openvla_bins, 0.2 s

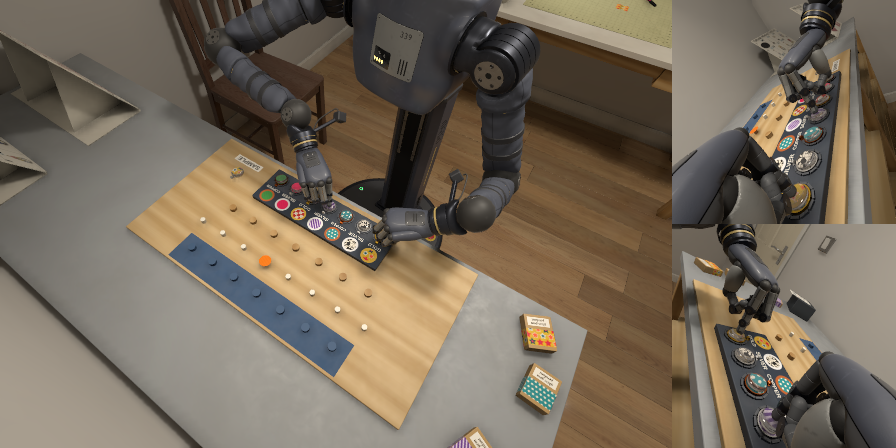R -21 -56 893, 17 76 63, 25 58 -77, 0, tips 21 45 80, 17 49 125, 6 44 75, -10 40 66, -22 38 60. L 113 22 843, -33 41 85, 94 24 25, 0, tips 21 -44 80, 17 -48 125, 6 -44 75, -10 -40 66, -22 -39 60. Base. Camera 1582, 1 -54 -84

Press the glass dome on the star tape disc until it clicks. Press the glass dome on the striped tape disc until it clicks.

128 131 132 128 128 128 0 128 128 128 128 128 128 128 128 128 128 128 128 128 128 128 128 130 131 128 128 128 0 128 128 128 128 128 128 128 128 128 128 128 128 128 128 128 128 128 128
